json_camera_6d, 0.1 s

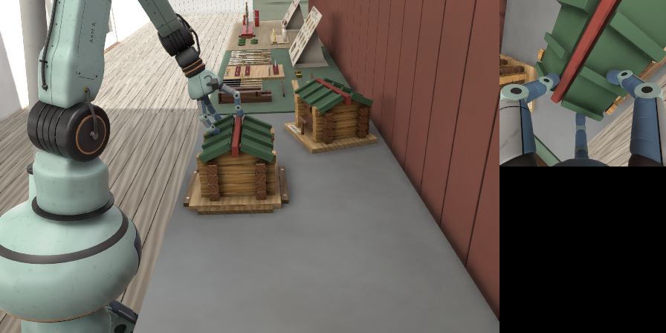R -71 -127 1261, 47 81 36, -88 42 21, 83, tips 0 -48 146, 45 22 147, -46 21 146. Base. Camera 604, -5 -90 -43
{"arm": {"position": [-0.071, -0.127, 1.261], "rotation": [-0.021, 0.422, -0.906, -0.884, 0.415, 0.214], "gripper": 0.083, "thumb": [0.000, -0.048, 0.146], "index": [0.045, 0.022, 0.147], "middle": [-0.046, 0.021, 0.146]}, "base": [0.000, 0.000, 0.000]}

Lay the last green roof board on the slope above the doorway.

{"arm": {"position": [-0.071, -0.122, 1.264], "rotation": [-0.021, 0.421, -0.907, -0.884, 0.416, 0.214], "gripper": 0.069, "thumb": [0.000, -0.048, 0.146], "index": [0.034, 0.020, 0.145], "middle": [-0.034, 0.020, 0.146]}, "base": [0.000, 0.000, 0.000]}
